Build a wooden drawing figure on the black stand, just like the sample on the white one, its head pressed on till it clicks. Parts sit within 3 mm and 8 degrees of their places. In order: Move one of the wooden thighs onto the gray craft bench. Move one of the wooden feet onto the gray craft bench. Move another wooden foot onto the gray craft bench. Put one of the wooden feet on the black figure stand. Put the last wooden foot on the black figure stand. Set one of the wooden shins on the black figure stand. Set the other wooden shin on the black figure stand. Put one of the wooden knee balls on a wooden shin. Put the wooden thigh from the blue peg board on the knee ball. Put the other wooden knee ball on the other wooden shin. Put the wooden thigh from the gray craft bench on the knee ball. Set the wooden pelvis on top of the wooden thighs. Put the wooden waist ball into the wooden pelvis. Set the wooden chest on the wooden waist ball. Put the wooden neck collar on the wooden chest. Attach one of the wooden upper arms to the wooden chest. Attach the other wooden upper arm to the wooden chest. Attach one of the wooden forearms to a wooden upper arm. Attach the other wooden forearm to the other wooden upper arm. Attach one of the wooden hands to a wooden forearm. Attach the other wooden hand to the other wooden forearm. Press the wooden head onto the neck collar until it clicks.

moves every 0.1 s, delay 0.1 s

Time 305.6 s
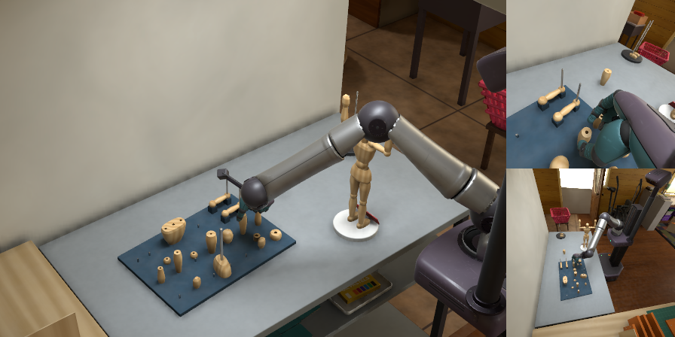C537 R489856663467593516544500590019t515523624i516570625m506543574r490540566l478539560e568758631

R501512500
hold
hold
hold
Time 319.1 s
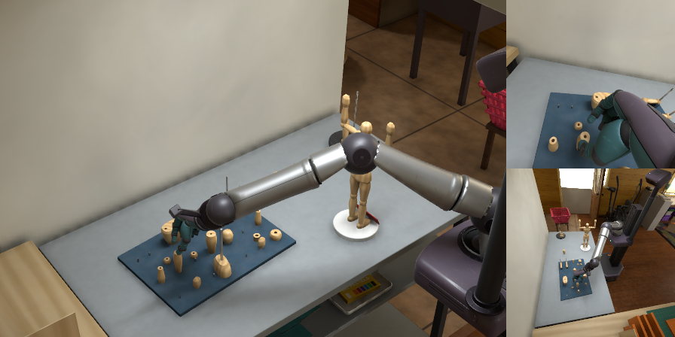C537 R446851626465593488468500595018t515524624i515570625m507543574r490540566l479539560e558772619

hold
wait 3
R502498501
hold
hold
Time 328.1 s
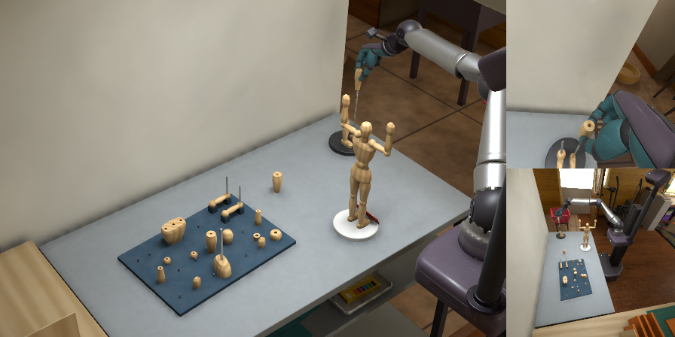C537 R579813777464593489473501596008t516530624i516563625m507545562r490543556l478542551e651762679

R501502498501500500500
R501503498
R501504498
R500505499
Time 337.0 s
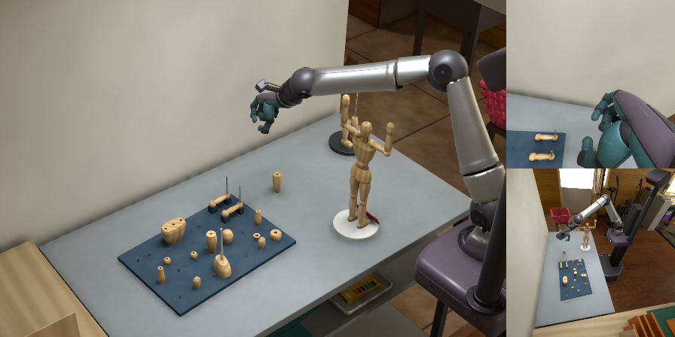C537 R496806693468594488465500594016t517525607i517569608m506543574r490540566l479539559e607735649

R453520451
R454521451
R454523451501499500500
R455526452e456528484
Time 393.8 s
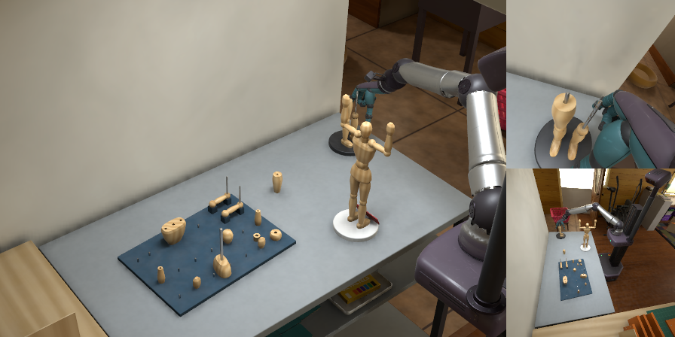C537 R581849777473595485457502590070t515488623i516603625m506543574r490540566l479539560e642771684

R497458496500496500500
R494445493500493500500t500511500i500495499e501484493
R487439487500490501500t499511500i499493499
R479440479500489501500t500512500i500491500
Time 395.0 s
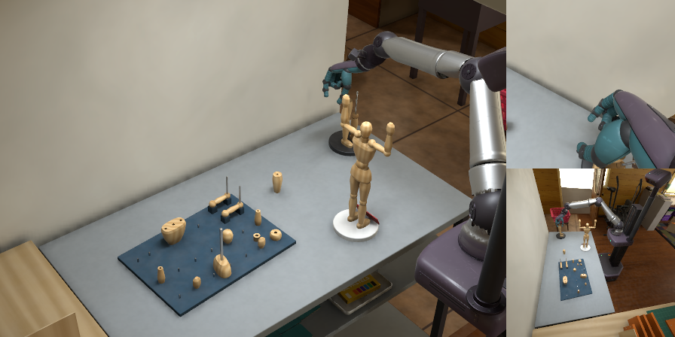C537 R555819753476594476432501573023t515520624i515573625m506543574r490540566l479539559e637754675

R453525454499488501500t500501500l501500500
R454528455499488501500
R455531455499488501500
R456534457500488501500
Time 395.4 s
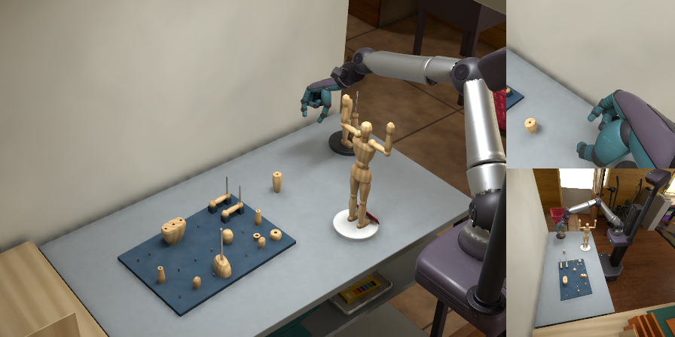C537 R539827738479594472422501563023t515521624i515574626m506543574r490540566l479539560e632755675

R458537458500488501500
R459539459499489502500
R462542462499489502500
R466543466499491501500
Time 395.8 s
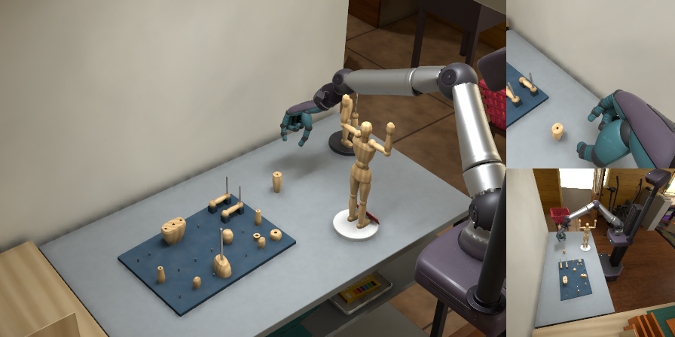C537 R524839724482593469414500552023t515521624i515574626m506543574r490540566l479539560e625760678

R476539475500493501500
R486532484
R495520493
R499510497500500500500
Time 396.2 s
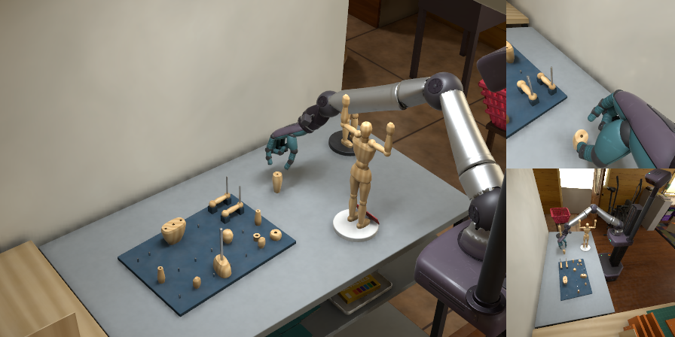C537 R515853715484593467410500544023t515521624i515574626m506543574r490540566l479539560e618769680

hold
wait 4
R501498500
hold
hold
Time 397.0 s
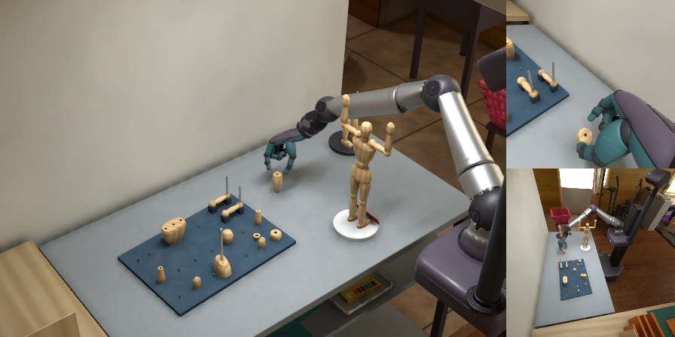C537 R514855714484593466410500544023t515521624i515574626m506543574r490540566l479539560e617770681

R501508501
R501517501
R501525501
R501525499
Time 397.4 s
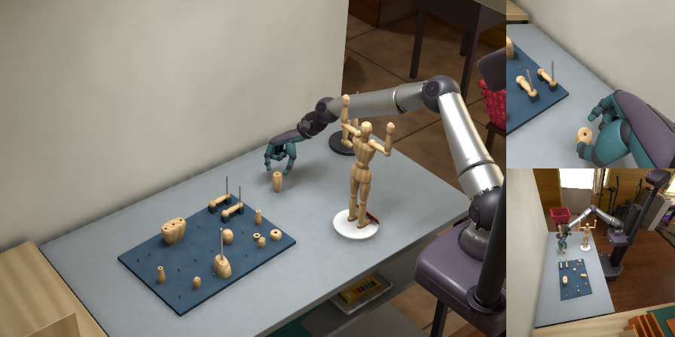C537 R514857714484593467410500544023t515521624i515574626m506543574r490540566l479539560e617772681

R501518499
Re501511504
hold
hold
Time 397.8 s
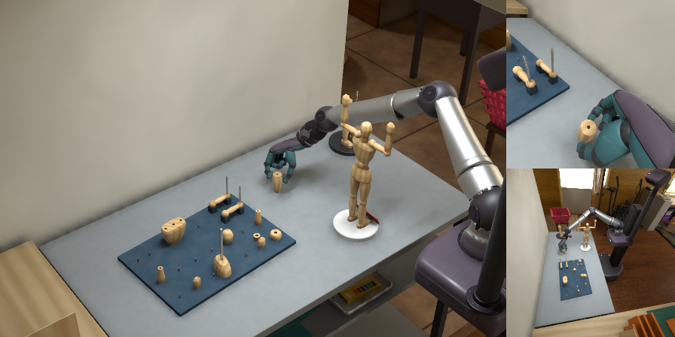C537 R514864714484593466410500544023t515521624i515574626m506543574r490540566l479539560e617776683

hold
hold
Rt500504500i500493499
hold
Rt500504500i500494500
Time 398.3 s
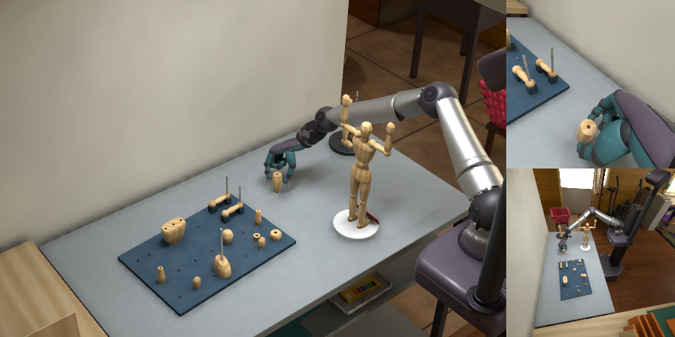C537 R514864714484593466410500544022t515521624i515572626m506543574r490540566l479539560e617777683

Rt500504500i500496500
Ri500496500
Rt500501500i500498500
Rt500506498i500493498m500500499r500501499l500500499
Rt501512497i502488496m500500497r501500497l501500497
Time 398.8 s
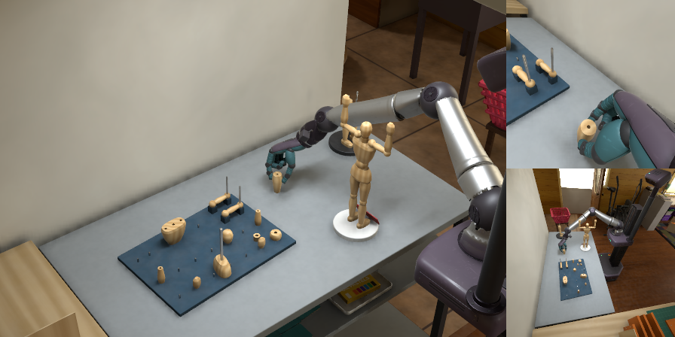C537 R514864714484593466410500544015t515525624i515567626m506543574r490540566l479539560e617777683

Rt501514497i502486496
Rt501514497m500500497r500500497l501500497
R501494500m500500497r500500497l501500497
R501484500m500500497r500500497
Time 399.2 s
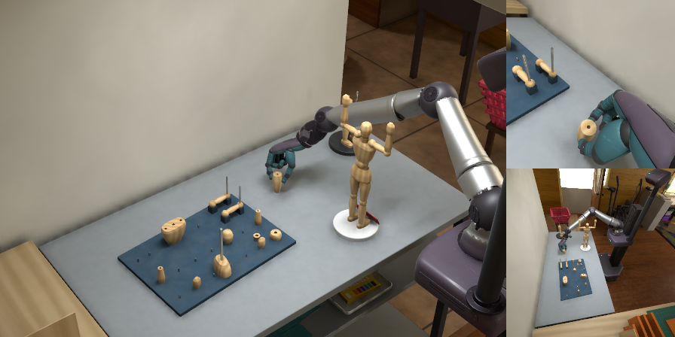C537 R514864714484593466410500544013t515526624i516565625m506544571r490540563l479539557e617777683

R506471504500502500500m500500497r500500497l500500498
R514461512500505500500
R524455521500508500500m500500497r500501497l500501498
R533453530499511500500
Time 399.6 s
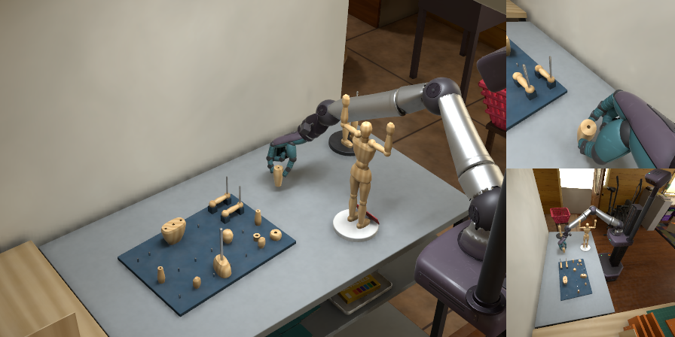C537 R516857716483593467411500546013t515526624i515565625m507544567r491540559l479539554e619772682

R539453536499514500500m500500497l500501498
R542454539500515500500m500501498r499501499l500501499
R543456539500515500500
R544457540500514500500
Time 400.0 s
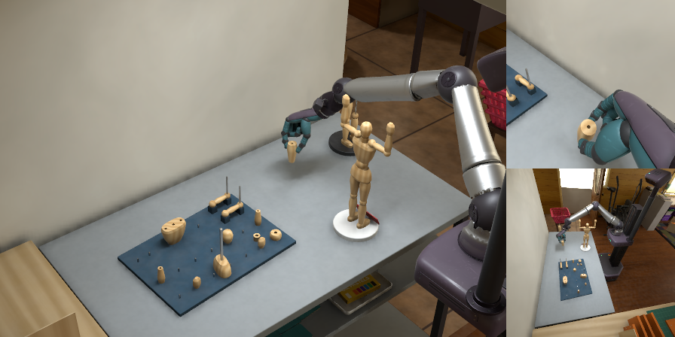C537 R527842727478593469419500558014t515526624i515565625m507544564r490541557l479541552e627761679

R544459541500514500500m500501499r500502499l500501499
R545460542500515500500
R545461542500515500500
R546462543500515500500
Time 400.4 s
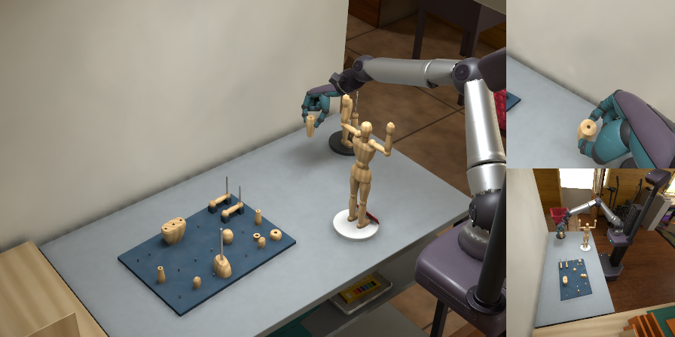C537 R541828741473593473429500571014t515526624i515565625m507545563r490543556l478542551e634754675

R547464543501514500500
R547466544500514500500
R548468544500514500500
R548470546500515500500
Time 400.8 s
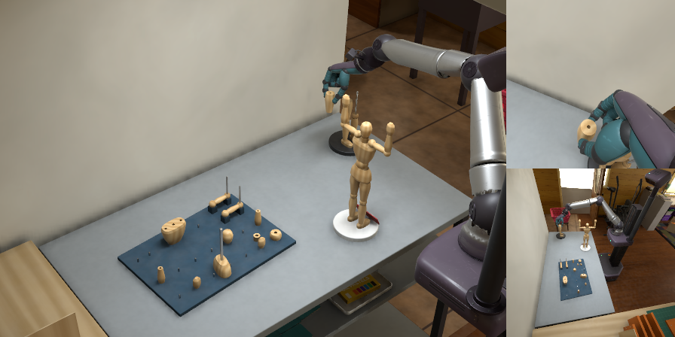C537 R557817755469593478442500582014t515526624i515565625m507545563r490543556l478542551e638751673

R548477545500514499500
R546486543501513499500
R538499535500510500500
R525511523
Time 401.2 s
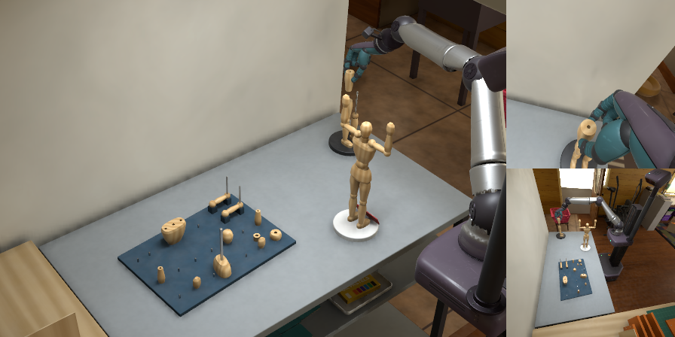C537 R573808771467593483456500590014t515526624i515565625m507545563r490543556l478542551e639753675

R513516511500503500500
hold
R502505500
hold
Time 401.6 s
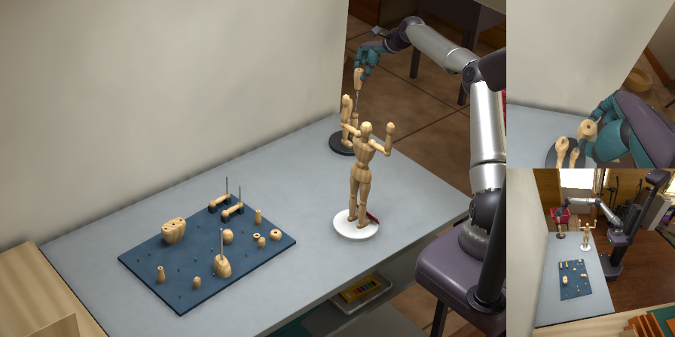C537 R579812777465593485461501592014t515526624i515565625m507545563r490543556l478542551e640757677

hold
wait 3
R499499498
hold
hold
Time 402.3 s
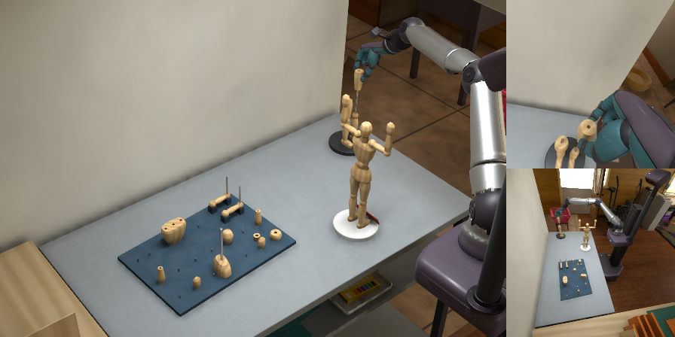C537 R579813777466593485461500592014t515526624i515565625m507545563r490543556l478542551e640757677

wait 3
R501501498
R501503498
R501504498
R501505499
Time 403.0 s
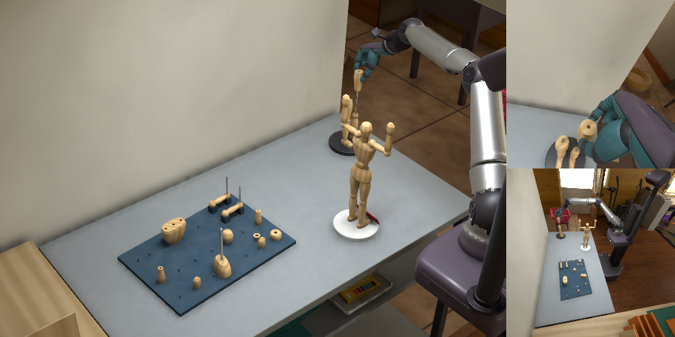C537 R579813777466593485461500592014t515526624i515565625m507545563r490543556l478542551e640757677

R500505499
R500505499
R500505499
R500504499
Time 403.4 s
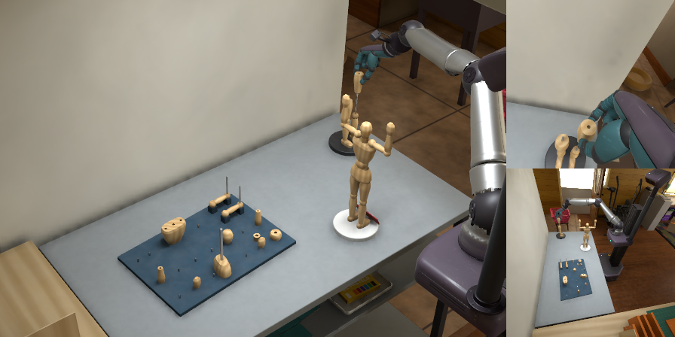C537 R579815777466593485461500592014t515526624i515565625m507545563r490543556l478542551e641758677

hold
hold
hold
R500510498
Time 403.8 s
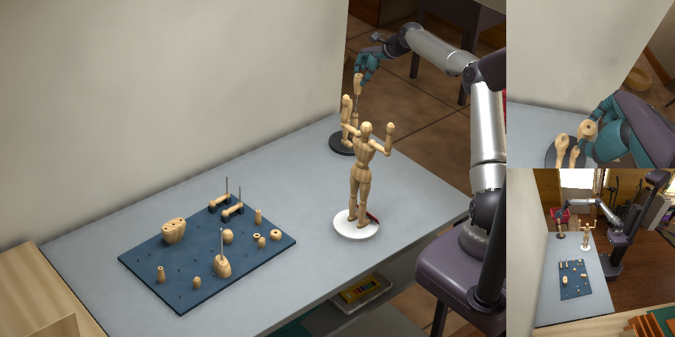C537 R579817777466593485461500592014t515526624i515565625m507545563r490543556l478542551e641758678

R500522498
R500537498
R500544499501501501500
R501543499e507517509
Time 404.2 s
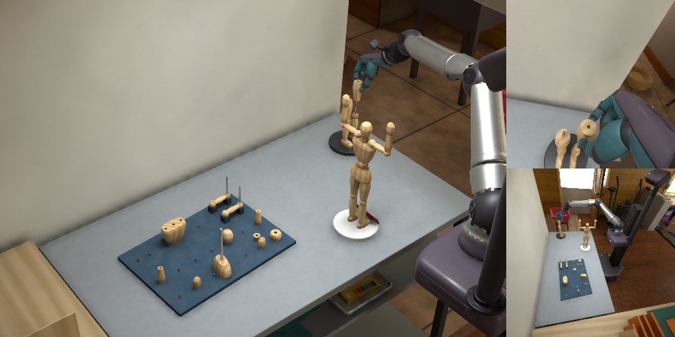C537 R579824777466593485461500592014t515526624i515565625m507545563r490543556l478542551e641760678

R501534499e506515508
R501521499500500500500e503511506
Re501506503
hold
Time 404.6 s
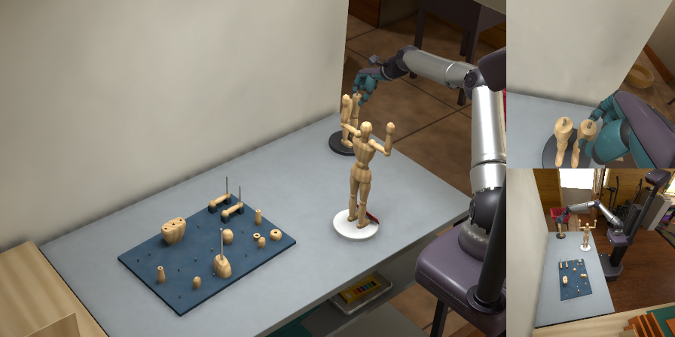C537 R579835777465593486462500592014t515526624i515565625m507545563r490543556l478542551e643764681

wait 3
Rt500509498i501491498
Rt500502500i500498500
R500498499t500498500i500501500
R500496499t500496500i500503500
R500487498t500494500i500507500m500500501r500500501l500500501
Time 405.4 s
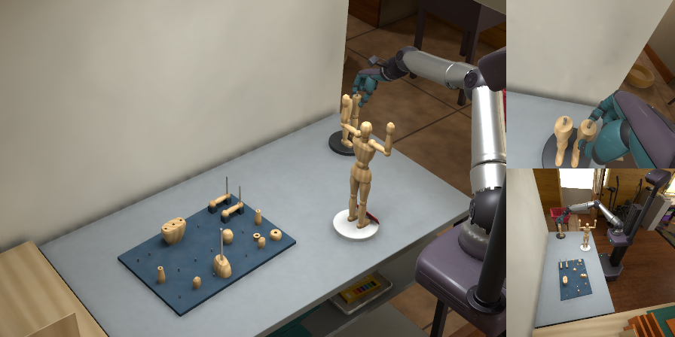C537 R579836777465593486462500592017t515524624i515567626m507545563r490543556l478542551e644765681

R499476497t500482500i500520500m500499505r500500503l500498504
R496459493t500480500i500522500m500498507r500499504l500499503
R492446487m500498508r500498506l501498505
R485439477m500500506r500498505l500500503
